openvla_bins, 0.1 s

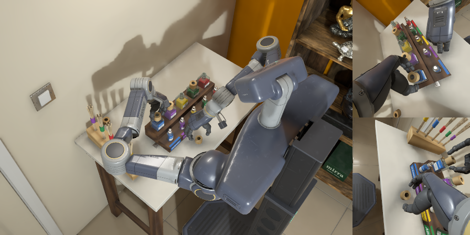R 100 76 1610, 12 58 81, -98 20 0, 56, tips 15 11 124, 23 82 125, 6 82 126, -10 41 66, -22 39 59. L -80 -10 1560, -15 73 67, -58 48 -66, 43, tips 15 -18 125, 24 -76 125, 6 -76 125, -10 -40 65, -22 -40 58. Base. Camera 1382, 1 -60 -80

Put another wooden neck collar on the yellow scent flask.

128 128 128 128 128 128 149 128 128 128 128 128 128 128 128 128 128 128 128 128 128 128 128 128 128 128 105 97 114 128 128 128 128 128 128 128 128 128 128 128 128 128 128 128 128 128 128
